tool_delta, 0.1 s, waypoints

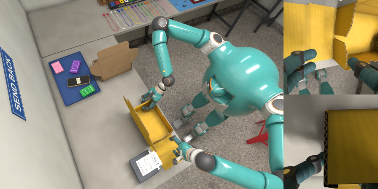R 57 921 421, -55 76 -34, 53 1 -85, 3, tips 0 -11 143, 12 10 145, -12 9 144. L 210 848 168, -26 87 42, -45 -49 74, 50, tips 0 36 146, 12 -30 146, -12 -32 146. Base. Camera 956, 4 88 48, 100 -5 0

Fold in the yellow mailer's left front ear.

R507499509500502502498t500519490i500484493m500486494 L506473495502500500503t500500500i500498500m500499500 B500500500
